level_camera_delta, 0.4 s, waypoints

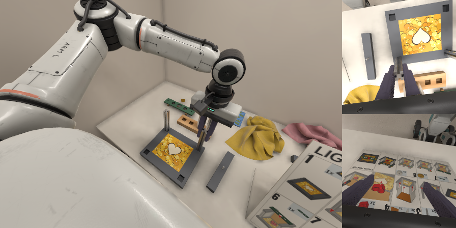R 463 273 -68, 0 100 0, -81 0 59, 128. L 123 362 247, 0 100 0, -80 0 60, 19. Base. Head 36 45. Camera 490, 0 71 71, 100 0 0

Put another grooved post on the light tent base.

R500500500 L500501500500499500514 E499500
